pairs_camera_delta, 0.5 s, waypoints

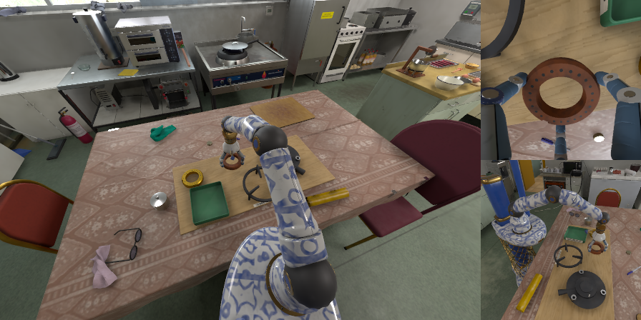R -48 -3 919, 1 64 77, -92 -29 26, 113, tips 0 -64 147, 57 32 147, -56 32 147. Base. Camera 795, 0 -64 -77

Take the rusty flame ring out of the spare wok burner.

position x=-26 y=+39 z=+37 rotation rx=+0.3 ry=-1.5 rz=-1.4 grip=-15 thumb thumb_x=+0 thumb_y=+24 thumb_z=-1 index index_x=-33 index_y=-20 index_z=-3 middle middle_x=+32 middle_y=-19 middle_z=-3 | base forward=+0 left=+0 turn_left=+0.0
